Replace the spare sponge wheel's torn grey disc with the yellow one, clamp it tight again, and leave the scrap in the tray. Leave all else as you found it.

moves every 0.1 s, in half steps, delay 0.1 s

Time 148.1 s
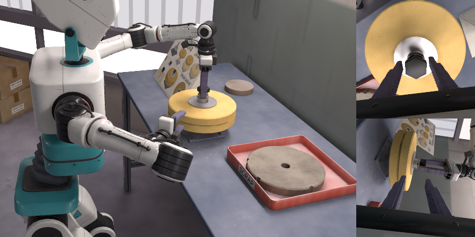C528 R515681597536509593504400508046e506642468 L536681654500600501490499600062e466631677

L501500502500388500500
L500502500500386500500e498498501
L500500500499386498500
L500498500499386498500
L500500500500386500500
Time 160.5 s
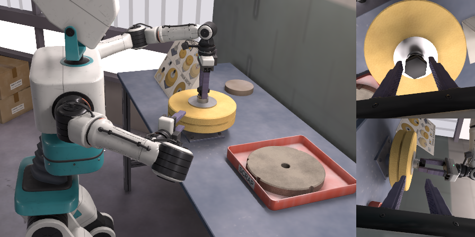C528 R515681597536509593504400508046e506642468 L536682654500600501480499598062e466631677

L500500500499386498500
L500500500499388498500
L500500500500388500500e501496497
L500500500498386501500
L500498500499386498500
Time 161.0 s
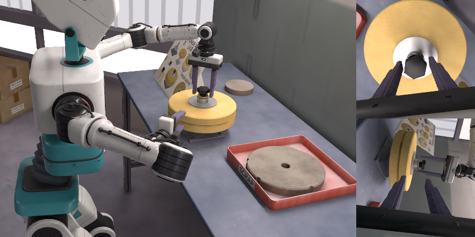C528 R514681597536509593504400508046e506643468 L536682654500600501404500528062e466630677

L500500500500394500472e500496500
L500502500500434500500
hold
hold
hold
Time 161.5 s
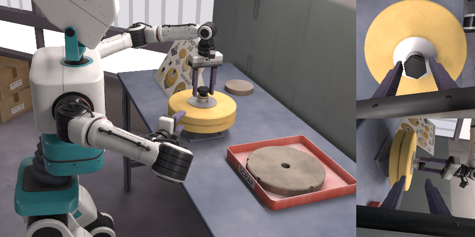C528 R515681597536509593504400508046e506642468 L536682654500600501406500467054e466630677

hold
L498498501500508500500
L498500501500548500500
L498500501500590500500
L498500501501610502500
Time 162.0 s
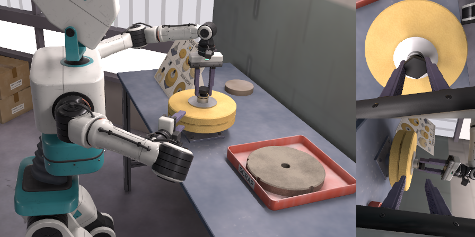C528 R515681597536509593504400508046e506642468 L536682654501600500400501491044e466630677

L498500501501614502500e500498500
L498500501501614502500
L498500501501614502500
L498500501501614502500e501496497
L500500500503614501500
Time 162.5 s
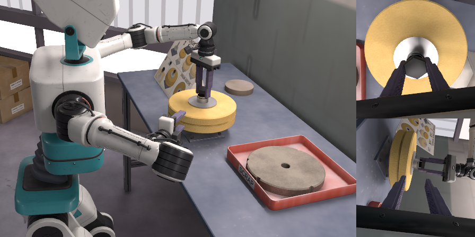C528 R515681597536509593503400508046e506642469 L536682654501600500446501584044e466631678

L500500500503612501500
L500500500503612501500
L500500500502614499500
L500500500502614499500e498496501
L500500500502614499500
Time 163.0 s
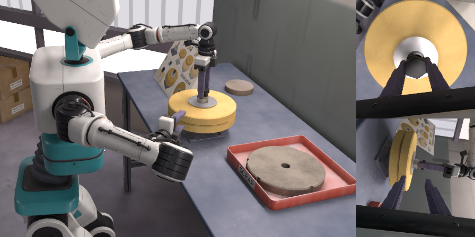C528 R515681597536509593504400508046e506642468 L536682654500600500549500587044e466631677

L499500498502614499500
L499500498502614499500
L499500498502614499500e496496501
L499500498502614499500
L499500498500614500500
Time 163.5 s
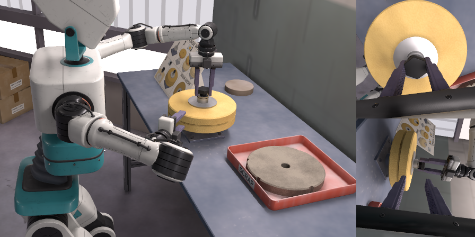C528 R515681597536509593504400508046e506642468 L536682654500600500600500497044e467631677

L499500498500614500500
L499500498500614500500e498496501
L497500499500614500500
L497500499500614500500
L497500499500614500500
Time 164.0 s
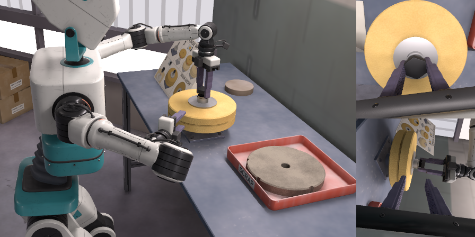C528 R515681597536509593504400508046e506643468 L536682654500600500543500410044e466631677

L497500499500606500518e497496503
L497500499500566500500
L497500499500524500500
hold
L497500499500500500500
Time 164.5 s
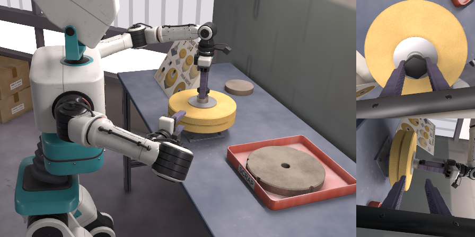C528 R515681597536509593503400508046e506642468 L536682654500600500482500402056e466631677

hold
hold
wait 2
L501498502500452500500
L500498500500404500500
L500500500500388500500
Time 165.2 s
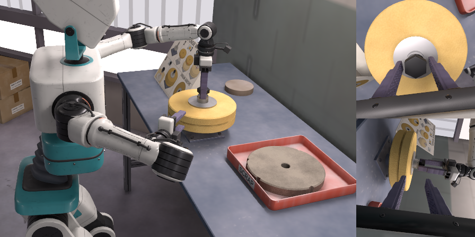C528 R515681597536509593504400508046e506642468 L536682654500600500507500400062e466631677

L500502500500386500500e498498501
L500500500500386500500
L500498500500386500500
L500500500500386500500e498500501
L500502500500386500500
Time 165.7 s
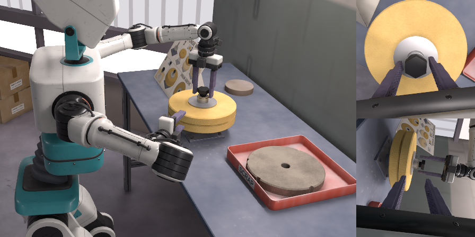C528 R515681597536509593504400508046e506642468 L536682654500600500592500460062e466631677

L500500500500386500500
L500500500500386500500e499494498
L502500499500386500500
L500498500500386500500
L500498500500388500500
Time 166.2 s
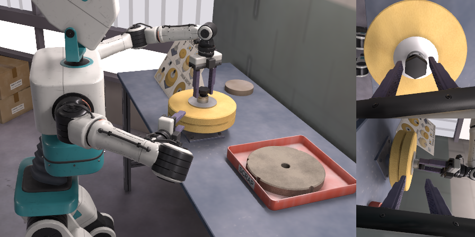C528 R514681597536509593504400508046e506643468 L536682654500600500577500563062e466631677

L500502500500388500500e500498500
L500502500499386498500
L500500500499386498500
L498500501500386500500
L500500500500386500500e498496501
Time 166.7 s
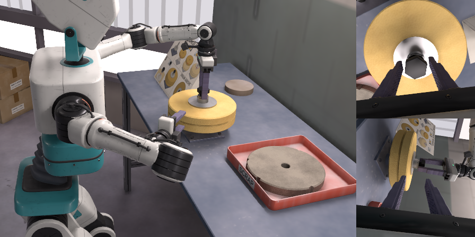C528 R514681597536509593504400508046e506643468 L536682654500600501480499598062e466631677

L502500499498386501500
L500498500497388499500
L500500500500388500500e496500501
L500500500500386500500
L499500498500386500500
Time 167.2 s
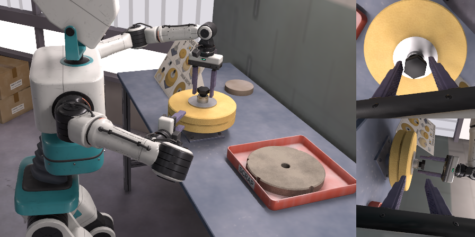C528 R515681597536509593503400508046e506642468 L536682654500600501404500528062e466631677

L500502500500394500472e496498501
L500500500499434498500
hold
L500500500500498500500
hold
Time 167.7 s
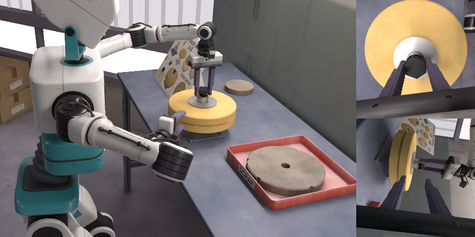C528 R515681597536509593504400508046e506642468 L536682654501600500406501466044e466630678

hold
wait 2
L498500501501542502500
L498500501501586502500
L498500501501600502500
L498500501501600502500e503494497
